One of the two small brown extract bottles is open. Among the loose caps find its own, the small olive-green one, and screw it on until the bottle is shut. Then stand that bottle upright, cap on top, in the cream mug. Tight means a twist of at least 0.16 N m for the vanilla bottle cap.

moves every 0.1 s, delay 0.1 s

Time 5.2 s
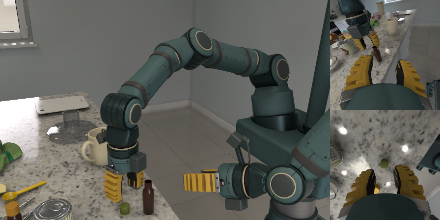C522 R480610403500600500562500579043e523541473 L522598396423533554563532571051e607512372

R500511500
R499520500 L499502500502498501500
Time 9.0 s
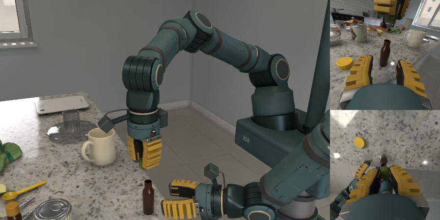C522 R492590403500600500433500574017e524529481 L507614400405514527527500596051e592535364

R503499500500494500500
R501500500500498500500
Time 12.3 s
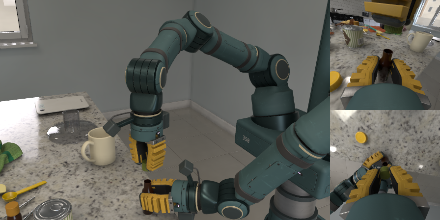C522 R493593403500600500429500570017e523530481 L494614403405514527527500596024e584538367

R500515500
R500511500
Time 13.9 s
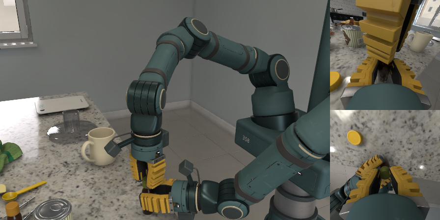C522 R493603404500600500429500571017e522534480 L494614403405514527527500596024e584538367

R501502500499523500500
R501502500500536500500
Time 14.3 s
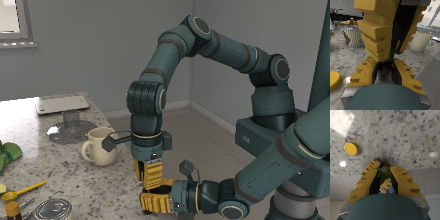C522 R493603404500600500471500596017e523532479 L494614403405514527527500596024e584539367

R500502500500550500500
R501502500500551500500
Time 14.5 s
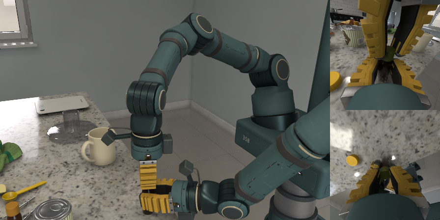C522 R493603404500600500508500600017e525530478 L494614403405514527527500596024e584539367

R501502499500550500500e505495496
R501502499500551500500
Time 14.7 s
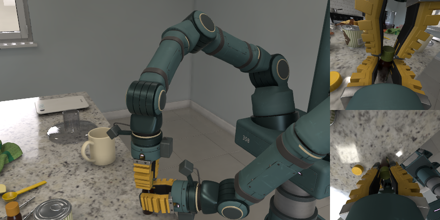C522 R493603404500600500543500590017e526529477 L494614403405514527527500596024e584539367

R500502499500551500500
R500502499500551500500
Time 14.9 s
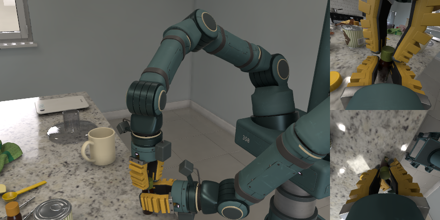C522 R493603404500600500573500568017e527528476 L494614403405514527527499596024e584539367

R500502499500551500500
R500502499500551500500
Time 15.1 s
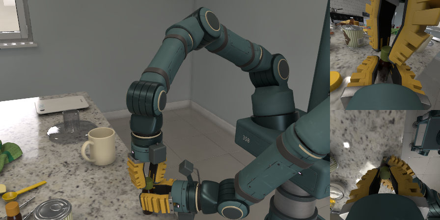C522 R493603404500600500593500536017e529526475 L494614403405514527527499596024e584538367

R500502499500551500500
R500502499500551500500
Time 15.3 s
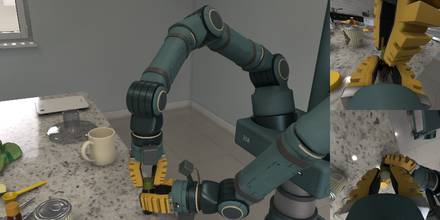C522 R493603404500600500600500500017e531525473 L494614403405514527527499596024e584538367

R500502499500551500500
R500502500500550500500
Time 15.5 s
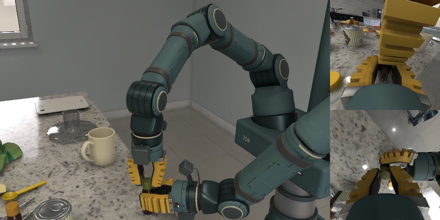C522 R493603404500600500593500463017e533524472 L494614403405514527527499596024e584538367

R500502500500551500500
R500502499500551500500
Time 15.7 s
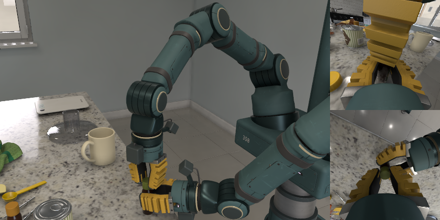C522 R493603404500600500572500431017e535523470 L494614403405514527527500596024e584538367

R500503499500550500500
R500503500500551500500
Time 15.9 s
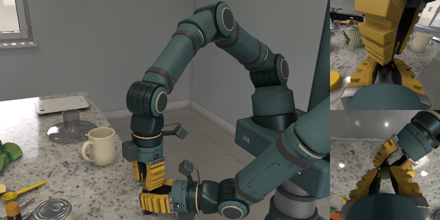C522 R493603404500600500543500410017e537522468 L494614403405514527527499596024e584538367

R500503500500551499500
R500504500500551499500
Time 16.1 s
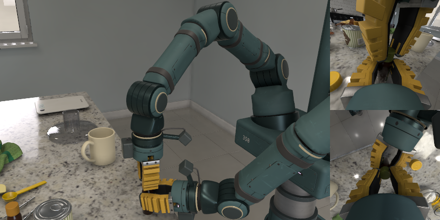C522 R493604404500600500507500400017e539521466 L494614403405514527527500596024e584538367

R500504500500551500500
R500504500500549500500
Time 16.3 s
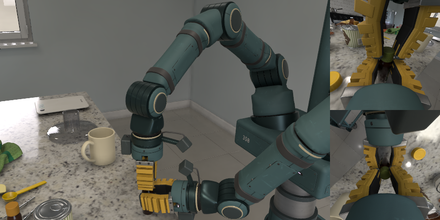C522 R493604404500600500470500405017e542521464 L494614403405514527527500596024e584538367

R500504500500545500500
R500504500500539500500e505502494
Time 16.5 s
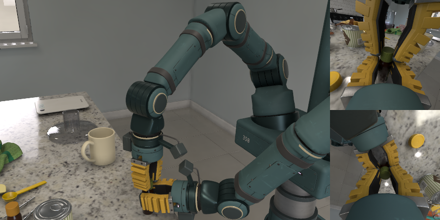C522 R493604404499600500440499420017e544521463 L494614403405514527527500596024e584538367

R500504500500533499500 L500500500500499500500
R500503500500526499500
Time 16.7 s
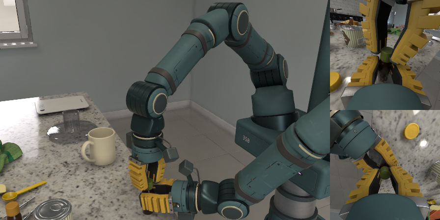C522 R493604404500600500423500436017e544521462 L494614404405514527528500596024e584538368

R500503500500520500500
R500503500500512500500 L500500499
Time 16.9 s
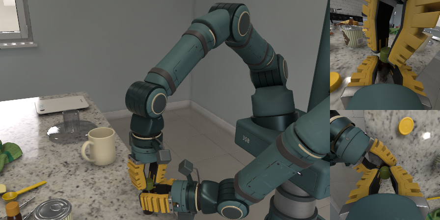C522 R494604403500600500415500447017e545521461 L494614404405514528528500596026e584538368

hold
hold
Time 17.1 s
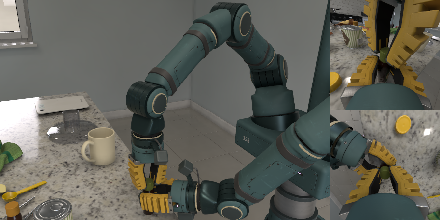C522 R494604403500600500413500450017e545521461 L494614404405514528528500596026e584538368

L500500499500498500519
hold
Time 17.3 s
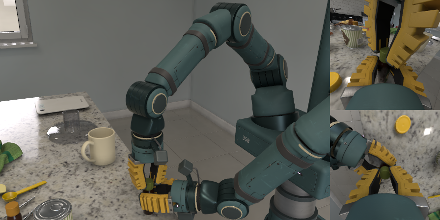C522 R494604403500600500413500450017e545521461 L494614404405515528528500596026e584538368

hold
hold
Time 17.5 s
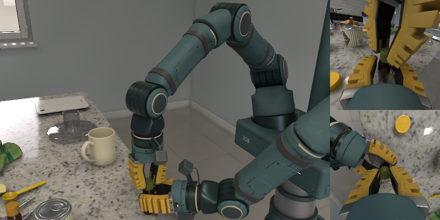C522 R494604403500600499413500451017e545521461 L494614403405514527527500596046e584538368

L501500500
R499498501 L505500499
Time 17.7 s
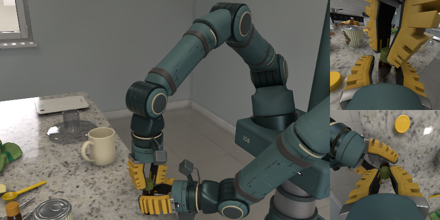C522 R494604403500600499412500452017e545521461 L494614403405514526527500596046e584538368

R498491502 L512499496
R496480506 L525497493
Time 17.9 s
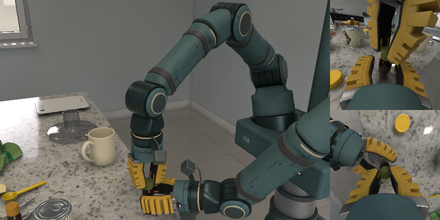C522 R493602404500600500412500452017e545520461 L496614403405515526526500596046e586537367

R492472514 L536494490e525490489
R485473525 L539489489
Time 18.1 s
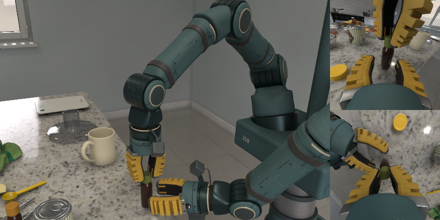C522 R492596406500600500412500452017e546517464 L504612401405515526526500596046e591535365

R478476534 L537487490
R476479538 L526489493
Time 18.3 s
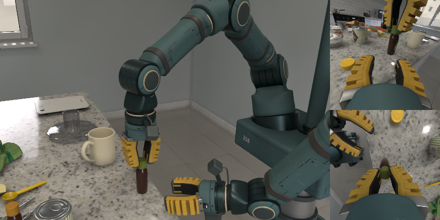C522 R487591414500600500412500452017e544514469 L512610398405515526526500597046e597531363

R476478538 L516493496
R476479538 L508497498
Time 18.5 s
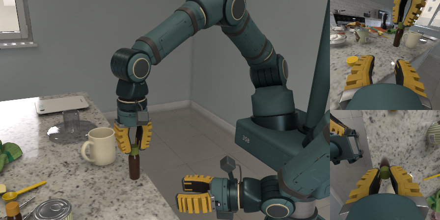C522 R482586422500600499412500452017e542511474 L516608397405515526526500597046e601528363

R477481538
R475482540
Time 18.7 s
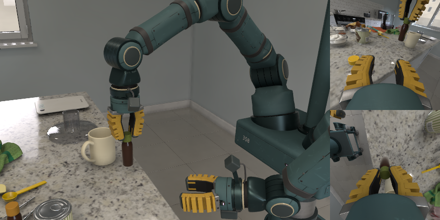C522 R477582430500600499412500452017e541508479 L517608397405515526526500596046e601528363

R475485539
R475488539
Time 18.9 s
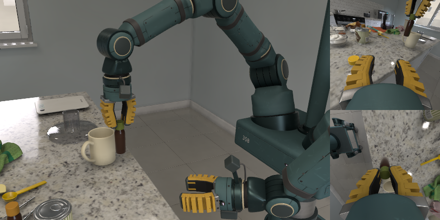C522 R471579439500600500412500452017e539507484 L517608397405514526526500596046e601528363

R475491540
R474495541
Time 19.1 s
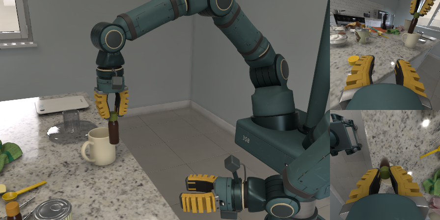C522 R466577448500600500412500452017e537507489 L517608397405514526526500596046e601528363

R475498539
R479500533
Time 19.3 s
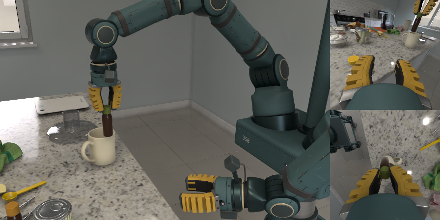C522 R460576457500600500412500452017e534508492 L517608397405514526526500596046e601528363

R485500524
R491500515
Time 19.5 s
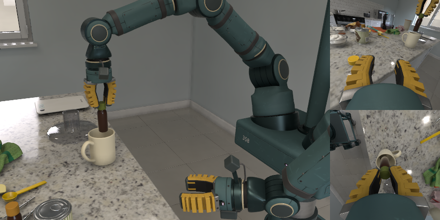C522 R457576462500600500412500452017e532509495 L517608397405514526526500596046e601528363

R496500506
R499500502
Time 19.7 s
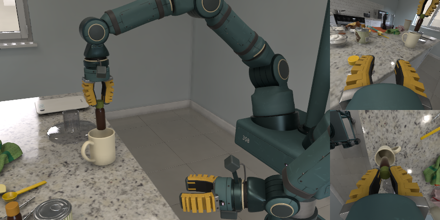C522 R455576464500600500412500452017e532509496 L517608397405514526526500596046e601528363

hold
R500500500
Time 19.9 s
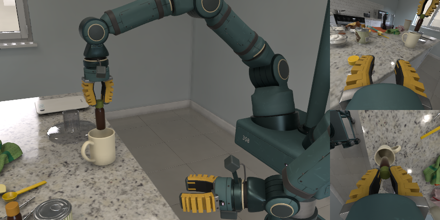C522 R455576464500600500412500452017e532509496 L517608397405514526526500596046e601528363

hold
hold
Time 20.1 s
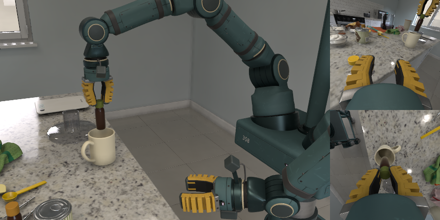C522 R455576464500600500412500452017e532509496 L517608397405514526526500596046e601528363

R500505500
R500511500
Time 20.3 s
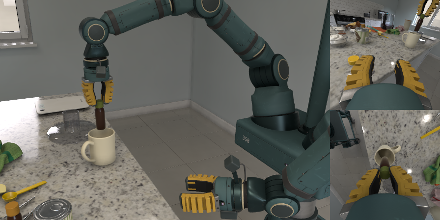C522 R455577464500600500412500452017e532509496 L517608397405514526526500596046e601528363

R500521501
R500529501
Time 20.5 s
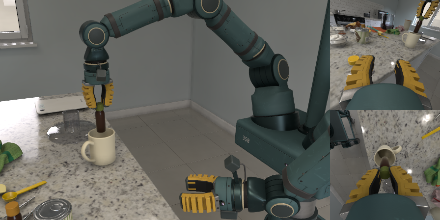C522 R455581464500600500412500452017e531510495 L517608397405514526526500596046e601528363

R500534500
R499534500
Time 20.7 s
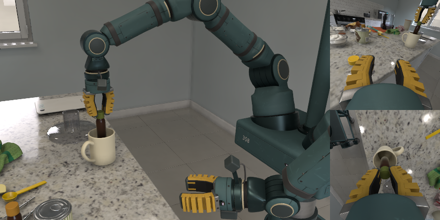C522 R455588464500600500412500452017e529512494 L517608397405514526526500596046e601528363

R500529501
R500522501
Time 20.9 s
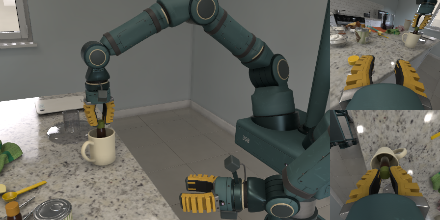C522 R455595464500600500412500452017e528514494 L517608397405514526526500596046e601528363

R500516500
R500512500
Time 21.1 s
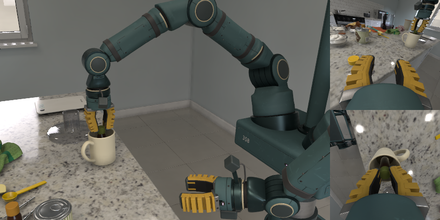C522 R455599464500600500412500452017e527516493 L517608397405514526526500596046e601528363

R500507500
hold
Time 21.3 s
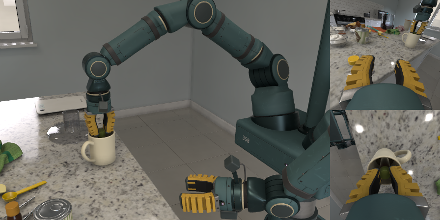C522 R455601464500600500412500452017e527516493 L517608397405514526526500596046e601528363

hold
R500501500500500500510
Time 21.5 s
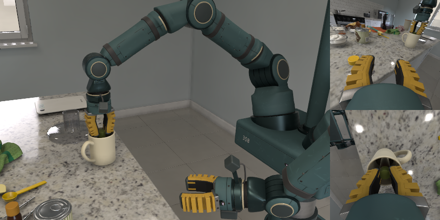C522 R455601464500600500412500452017e526516493 L517608397405514526526500596046e601528363

R500501500500500500507
hold
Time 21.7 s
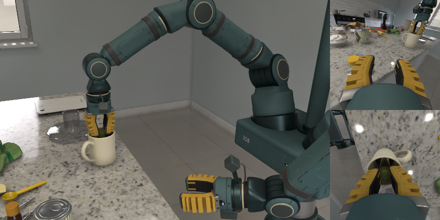C522 R455601464500600500412500452017e527516493 L517608397405514526526500596046e601528363

hold
hold
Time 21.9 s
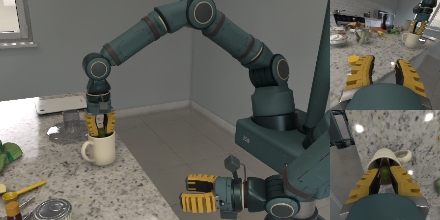C522 R455600464500600500412500452021e527516493 L517608397405514526526500596046e601528363

hold
R500502500500500500507
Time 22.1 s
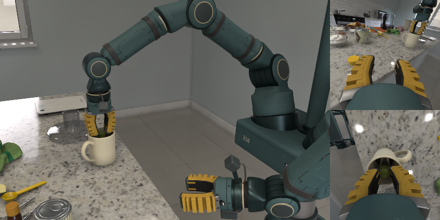C522 R455600464500600500412500452021e527516493 L517608397405514526526500596046e601528363

R500500500
R500497500
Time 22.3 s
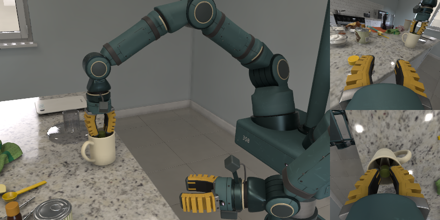C522 R455600464500600500412500452020e527516493 L517608397405514526526500596046e601528363

R500494500
R500487500500500500529
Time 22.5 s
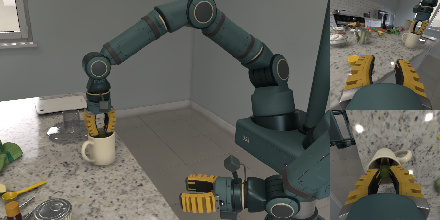C522 R455599464500600500412500452028e527516493 L517608397405514526526500596046e601528363

R500478500
R505472502
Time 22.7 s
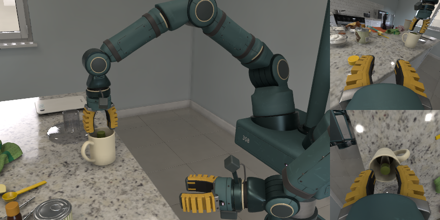C522 R455595464500600500412500452050e528514494 L517608397405514526526500596046e601528363

R514469505
R520471508
